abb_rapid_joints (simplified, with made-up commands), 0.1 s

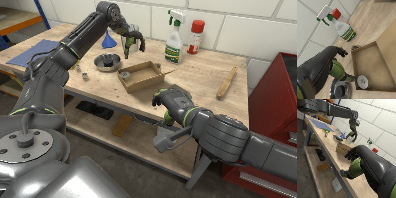R joints 76 8 -83 120 -149 58 -114, 335 206 146, 11 44 -89, 52 74 43, 46, tips 15 16 124, 21 77 125, 4 77 125, -12 78 122, -28 79 109. L joints 63 63 -39 72 70 -72 -10, 569 514 138, 2 10 -100, -99 12 -1, 82, tips 15 2 125, 24 -95 126, 7 -95 125, -10 -40 66, -21 -39 60. Torso joints 436. Camera 86 53 506, 55 43 -72, 62 -79 0
T_ROB_R: MoveAbsJ [76.5,8.4,-83.2,119.8,-149.0,58.5,-114.0], v10, fine, tool0;
T_ROB_R: g_MoveTo 46.0;
T_ROB_R: Set_thumb [15.0,16.2,124.2];
T_ROB_R: Set_index [20.6,77.3,125.2];
T_ROB_R: Set_middle [4.0,77.0,124.9];
T_ROB_R: Set_ring [-12.5,78.3,122.1];
T_ROB_R: Set_little [-27.9,79.3,109.1];
T_ROB_L: MoveAbsJ [63.4,63.5,-39.3,71.5,69.9,-72.4,-10.0], v10, fine, tool0;
T_ROB_L: g_MoveTo 81.6;
T_ROB_L: Set_thumb [14.9,1.5,124.6];
T_ROB_L: Set_index [24.1,-95.3,125.6];
T_ROB_L: Set_middle [6.6,-94.8,125.0];
T_ROB_L: Set_ring [-10.3,-40.2,66.2];
T_ROB_L: Set_little [-21.5,-39.2,59.7];
Set_torso [435.5];

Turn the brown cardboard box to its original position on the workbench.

T_ROB_R: MoveAbsJ [76.5,8.4,-83.2,119.7,-149.0,58.4,-114.0], v10, fine, tool0;
T_ROB_R: g_MoveTo 46.3;
T_ROB_R: Set_thumb [15.0,16.5,124.0];
T_ROB_R: Set_index [20.7,77.8,125.3];
T_ROB_R: Set_middle [4.0,77.1,124.9];
T_ROB_R: Set_ring [-12.5,78.4,122.0];
T_ROB_R: Set_little [-27.8,79.3,109.0];
T_ROB_L: MoveAbsJ [62.9,64.5,-39.0,74.0,70.1,-73.5,-7.7], v100, fine, tool0;
T_ROB_L: g_MoveTo 81.5;
T_ROB_L: Set_thumb [15.0,1.0,124.7];
T_ROB_L: Set_index [23.7,-95.1,125.6];
T_ROB_L: Set_ring [-10.3,-40.3,66.3];
T_ROB_L: Set_little [-20.8,-38.8,60.0];
